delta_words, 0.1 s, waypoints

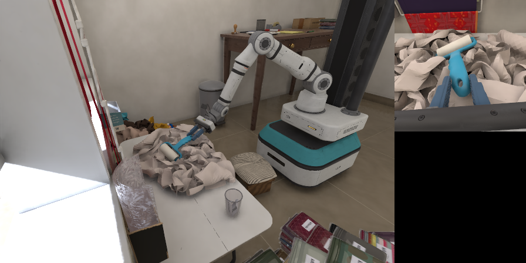R -48 535 871, -71 42 -57, -62 0 78, 31. Camera 611, -2 50 86, 100 3 0

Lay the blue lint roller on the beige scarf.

R right 0 cw 1 close 3
